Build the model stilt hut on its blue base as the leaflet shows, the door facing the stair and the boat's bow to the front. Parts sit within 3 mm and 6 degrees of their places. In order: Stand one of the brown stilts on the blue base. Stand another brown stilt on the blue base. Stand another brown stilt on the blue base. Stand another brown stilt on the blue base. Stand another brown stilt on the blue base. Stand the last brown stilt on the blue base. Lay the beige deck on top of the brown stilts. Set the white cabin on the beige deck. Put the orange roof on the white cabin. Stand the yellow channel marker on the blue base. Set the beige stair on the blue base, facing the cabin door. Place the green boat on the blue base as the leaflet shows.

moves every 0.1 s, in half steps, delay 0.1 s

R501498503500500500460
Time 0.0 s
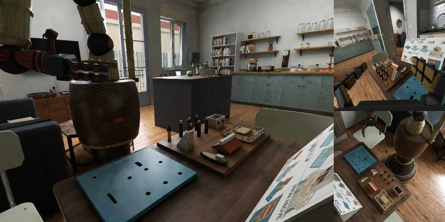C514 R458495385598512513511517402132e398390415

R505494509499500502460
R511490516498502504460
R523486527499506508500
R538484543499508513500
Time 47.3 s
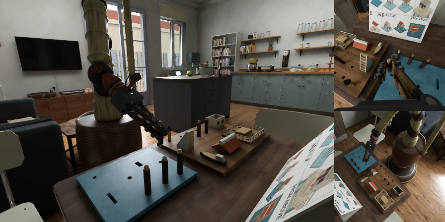C514 R494545371572563470461500408014e426415452

R497540501500502500500
R498528504500502500500
R498514504
hold
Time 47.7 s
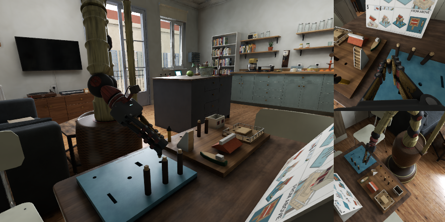C514 R494553371571563469461500408014e427420444

hold
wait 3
R502496501
hold
hold
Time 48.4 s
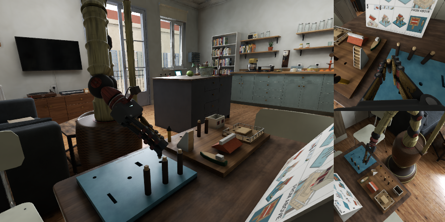C514 R494553371571563469460500408014e428420444

hold
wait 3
R499502502
R500506500
R500508500
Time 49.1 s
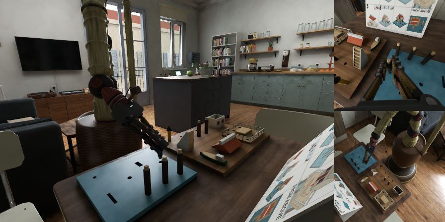C514 R494554371571563469460500408014e428420444

R498508499
R497510501
R497510501
R499508502
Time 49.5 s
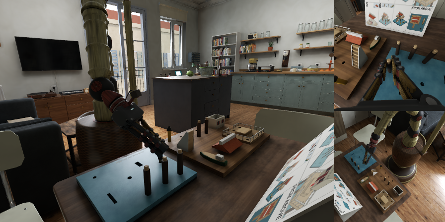C514 R494556371571563469461500408014e428422442

R499508502
R498510504
R498508504
hold
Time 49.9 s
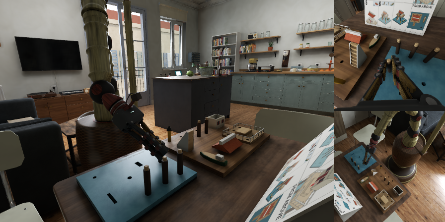C514 R494558371571563469460499408014e429423440

R499500502
hold
R499500502500500500500
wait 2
R499498502500500500520
hold
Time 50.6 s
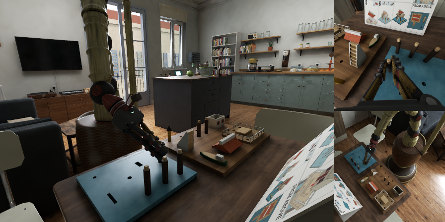C514 R494559371571563469460499408014e429423440

hold
hold
R499496502
hold
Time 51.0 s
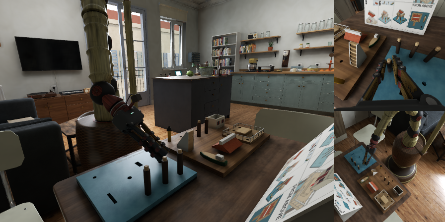C514 R494559371571563469460499408024e429423440

hold
hold
R489488504
R478476510
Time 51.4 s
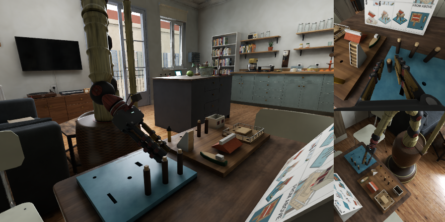C514 R494559371571563469460499408034e429423440

R467460516
R464448522500500500504
R482430527500498500500
R506420537500496500500
